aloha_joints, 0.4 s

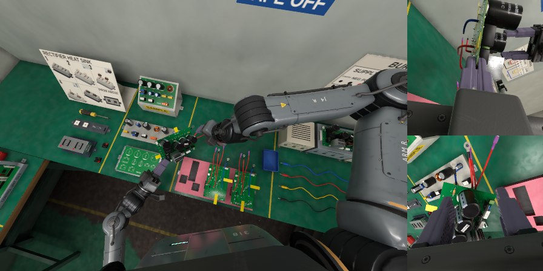R joints 91 37 -97 131 -63 -22 39, 394 -39 269, 30 36 -88, -57 -68 -47, 56. L joints -43 9 13 123 -47 20 54, 314 150 205, 73 -68 5, -46 -44 77, 2. Torso joints 512. Base. Camera 212 -8 816, 31 -4 -95, -14 -99 0
[-0.758, 0.153, 0.230, 2.146, -0.824, 0.349, 0.950, 0.02, 1.589, 0.641, -1.700, 2.290, -1.099, -0.391, 0.684, 0.59, 0.512, 0.000, 0.000, 0.000]

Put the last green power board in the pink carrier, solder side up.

[-0.933, 0.253, 0.198, 2.102, -0.786, 0.698, 0.211, 0.00, 1.570, 0.940, -1.811, 2.256, -0.953, -0.289, -0.398, 0.59, 0.514, 0.000, 0.000, 0.000]
